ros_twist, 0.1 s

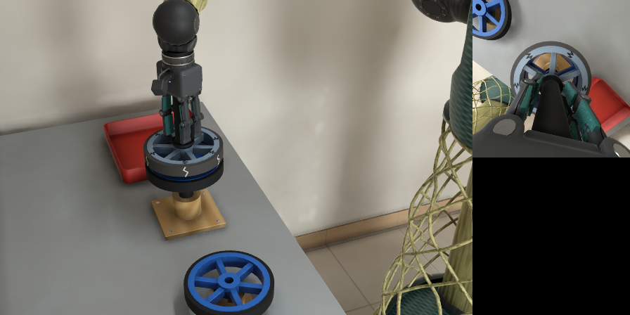R 620 -476 234, 1 0 -100, 3 -100 0, 40. Camera 1294 385 868, -58 -60 -55, -72 70 0

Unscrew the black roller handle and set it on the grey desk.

twist: {linear: {x: -0.002, y: -0.005, z: -0.001}, angular: {x: 0.01, y: -0.01, z: -1.98}}
gripper: {position: 0.040}
